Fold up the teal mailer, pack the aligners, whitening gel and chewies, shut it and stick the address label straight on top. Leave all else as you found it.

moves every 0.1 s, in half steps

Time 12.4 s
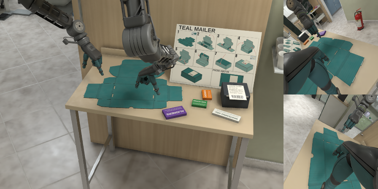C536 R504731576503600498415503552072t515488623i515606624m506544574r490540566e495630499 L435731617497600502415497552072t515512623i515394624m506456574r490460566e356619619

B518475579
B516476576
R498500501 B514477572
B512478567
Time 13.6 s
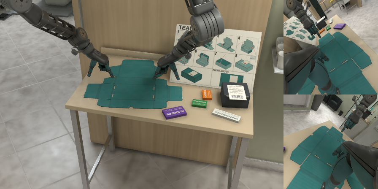C536 R525731598503600500400503509072t515488623i515606624m506544574r490540566e554630527 L445731605497600500400497509072t515512623i515394624m506456574r490460566e375619570

hold
hold
hold
hold
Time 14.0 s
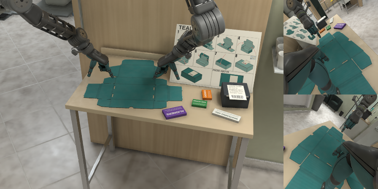C536 R525731598503600500400503508072t515488623i515606624m506544574r490540566e555630528 L445731605497600500400497508072t515512623i515394624m506456574r490460566e375619569

hold
hold
E499500
E491500
E479500
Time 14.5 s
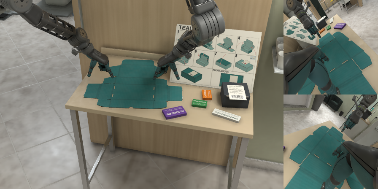C536 R525731598503600500400503508072t515488623i515606624m506544574r490540566e555630528 L445731605497600500400497508072t515512623i515394624m506456574r490460566e375619569

E474500
hold
hold
hold
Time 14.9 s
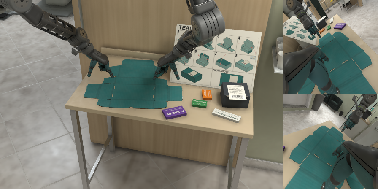C536 R525731598503600500400503508072t515488623i515606624m506544574r490540566e555630528 L445731605497600500400497508072t515512623i515394624m506456574r490460566e375619569

hold
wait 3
R500514500 L500514500e492508517
R500530500 L500530500e487518534
R498550501 L500550500
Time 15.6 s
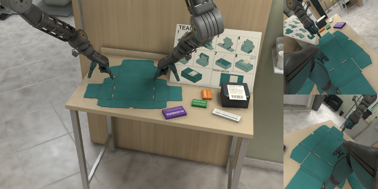C536 R525734598503600500400503508072t515488623i515606624m506544574r490540566e554631530 L445734605496600500400496509072t515512623i515394624m506456574r490460566e374620572

R500564500 L499564498
R501564497 L499564498
R500552500 L500552500
R498536501 L500536500
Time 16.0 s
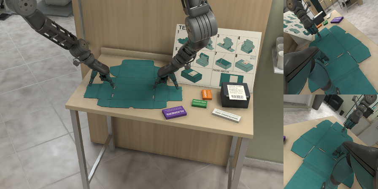C536 R525746598503600500400503508072t515488623i515606624m506544574r490540566e550635536 L445746605496600500400496508072t515512623i515394624m506456574r490460566e376627580

R499524498 L500526500
R496516495 L495516498
R490512492 L489510496500502500500
R479512483499504498500 L478508495
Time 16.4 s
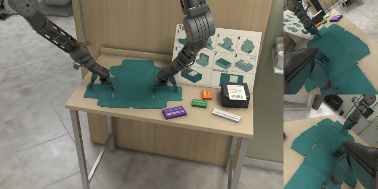C536 R525749598502600500400502508072t515488623i514606624m506544574r490540566e549636538 L445750605497600500400497509073t515512623i515393623m506456574r490460566e376629583

R467510475498506496500 L471506493501504502500
R457512469498506496500 L462506489499506503500
R457510467498506496500i503501500 L460504489499508503500i501505502
R459510468 L460504489499508503500e484492503
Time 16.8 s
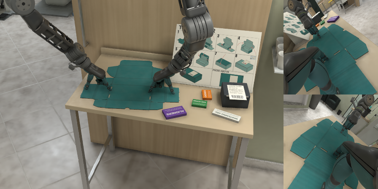C536 R519749594501600500401501513073t515487623i513606623m506544574r490540566e546635534 L439750604498600500401498512074t515512623i514391622m506456574r490460566e372627586

R458508466498504495500i504500500 L459504488499506503500i502506502e486492502
R459508468498506495500i504499501 L459506488501506502500i502506503
R459508468498506496500i504498501 L460506489501508502500i502507503
R461508467498504496500i504497502 L460504489499508503500
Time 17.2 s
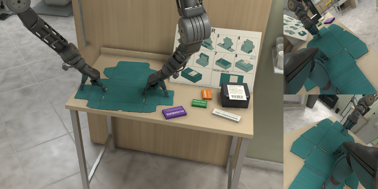C536 R511750589502600500402502517074t515487623i514608623m506544574r490540566e543634529 L433750602498600501401498516073t515512623i515391622m506456574r490460566e368625587

R461508467498504496500i504496502 L460504489500506504500i502508503
R461508467498506496500t501501500i504495502 L460506489500506504500i502508503
R461508467 L458506490501508502500i502508503
R460508465498504496500i503495502 L458506490501508502500i502509503
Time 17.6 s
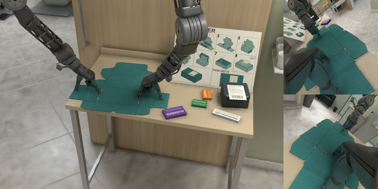C536 R504750584501600500402501521073t516487623i515608623m506544574r490540566e540633525 L426750601498600501402498521073t515512623i515392623m506456574r490460566e365623589

R461508467498504495500t500502501e469494481 L457506488500506504500
R464508468498506495500t499502501i503494502 L460506489500506504500i502509503
R467508471t501501500 L463506490499506503500i501510503
R473508475498502496500t501501500i503494502 L468506492501506502500
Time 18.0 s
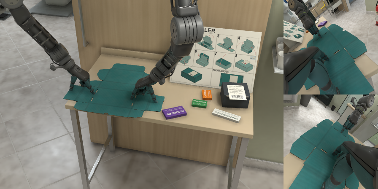C536 R497749579501600500403501526072t515488623i515607623m506544574r490540566e535631522 L420750599498600500403498525072t515512623i516393623m506456574r490460566e362621589

R480510480 L475506494502504504500t501501500
R489510485498500495500t500501500i503494502
Rt499501500i503493502 Li501509503
Ri503492502 L490506498t501500500
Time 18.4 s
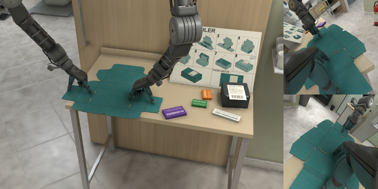C536 R495749577501600500404501527071t516489623i515605623m506544574r490540566e534631521 L418750599499600501403498526073t515513623i515394623m506456574r490460566e361621589

R499510492t501499500i503491503 Li501510503
Rt500499500i503489503
Ri504488504
Ri503487504
